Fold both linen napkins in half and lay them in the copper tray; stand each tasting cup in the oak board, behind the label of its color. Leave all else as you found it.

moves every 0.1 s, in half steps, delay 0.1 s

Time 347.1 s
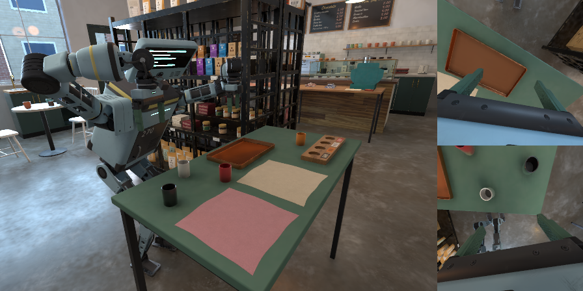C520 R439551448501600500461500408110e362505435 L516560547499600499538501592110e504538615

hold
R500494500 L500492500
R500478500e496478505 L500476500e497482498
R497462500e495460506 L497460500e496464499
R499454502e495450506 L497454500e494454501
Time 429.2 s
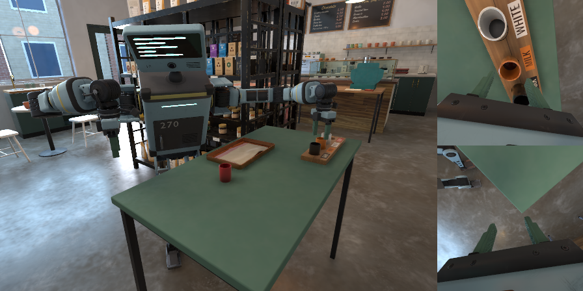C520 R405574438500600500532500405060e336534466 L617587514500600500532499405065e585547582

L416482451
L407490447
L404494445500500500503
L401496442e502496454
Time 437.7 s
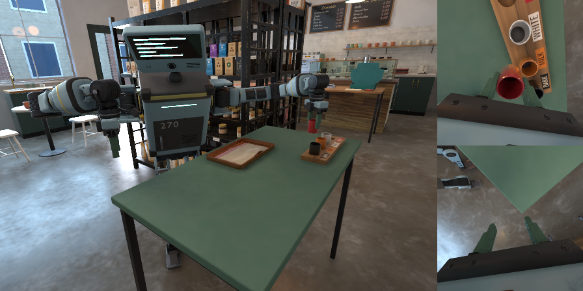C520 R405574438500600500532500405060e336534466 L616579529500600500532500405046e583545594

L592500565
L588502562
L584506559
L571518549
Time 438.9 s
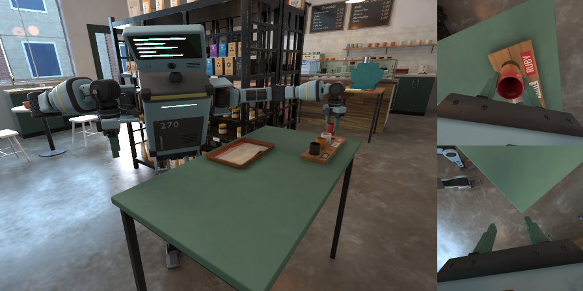C520 R405574438500600500532500405060e336534466 L649591551500600500532500405046e584546590

hold
L500504500
L500508500
L500512500
L501518498
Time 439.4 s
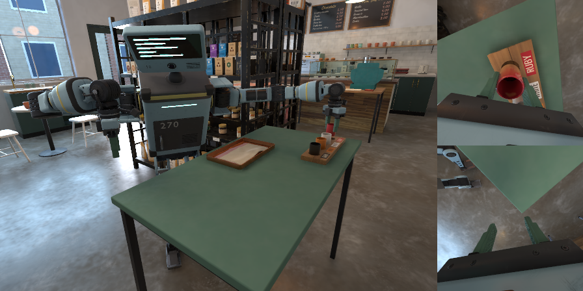C520 R405574438500600500532500405060e336534466 L649592551500600500532500405046e584546590

L503524500
L500526500
L500522500
L500518500
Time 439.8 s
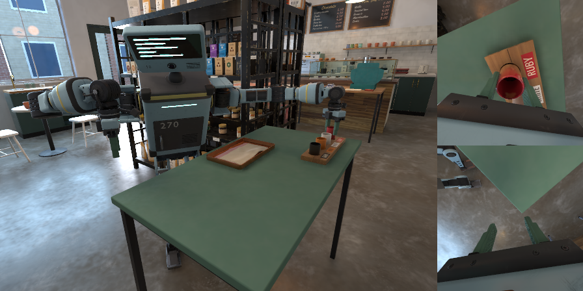C520 R405574438500600500532500405060e336534466 L649597550500600500532500405046e584547590

L500514500
L500510500
hold
hold
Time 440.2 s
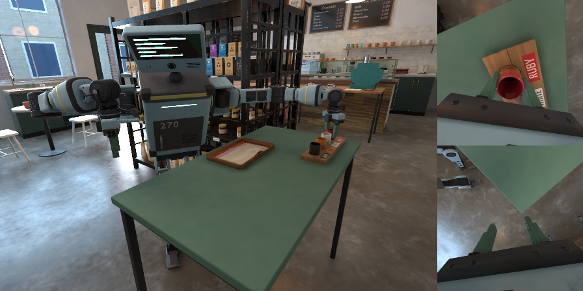C520 R405574438500600500532500405060e336534466 L649600550500600500532500405046e583547590

hold
L500504500500500500520
hold
hold
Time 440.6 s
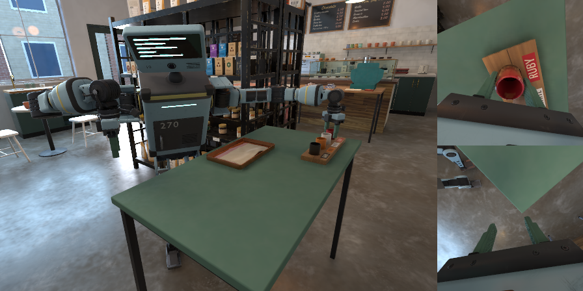C520 R405574438500600500532500405060e336534466 L649600550501600500532499405060e583547590

hold
hold
hold
L500490500
L500476500
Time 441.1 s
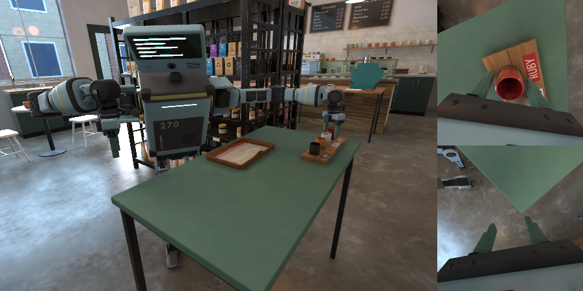C520 R405574438500600500532500405060e336534466 L649600551500600500532500405066e583547590

L500456500
L500438500
L500420500
L500410497
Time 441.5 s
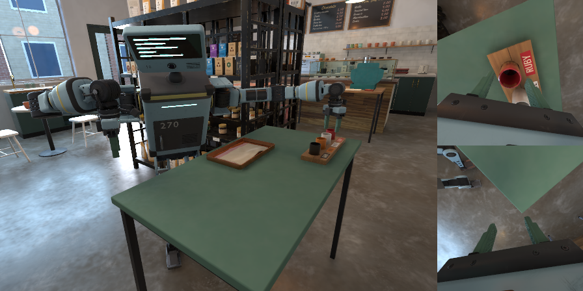C520 R405574438500600500532500405060e336534466 L649589551501600500532499405066e584546590

L500412497502500501500
L498424499
L498444499
L500464500
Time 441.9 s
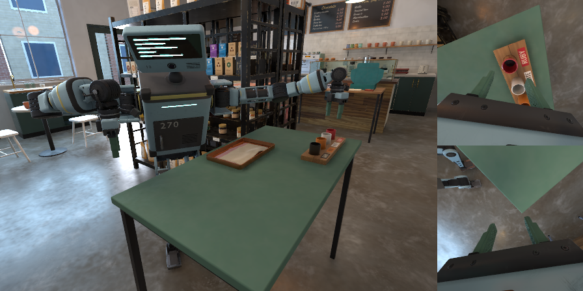C520 R405574438500600500532500405060e336534466 L649572551500600500532500405066e584544583

L500484500
L500496500
hold
hold
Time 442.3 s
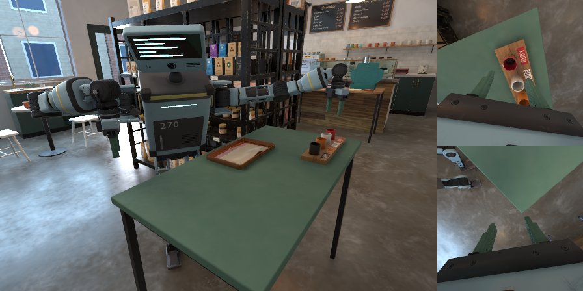C520 R405574438500600500532500405060e336534466 L649568551500600500532500405066e585542581

hold
hold
hold
hold
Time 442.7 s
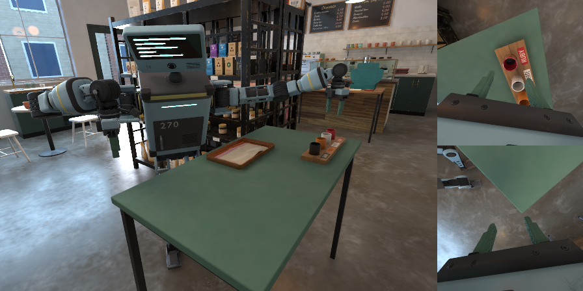C520 R405574438500600500532500405060e336534466 L649569551500600500532500405066e585542581

hold
hold
hold
hold
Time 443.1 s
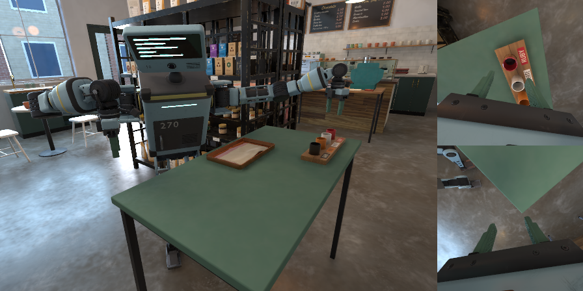C520 R405574438500600500532500405060e336534466 L649569551500600500532500405066e585542581

done
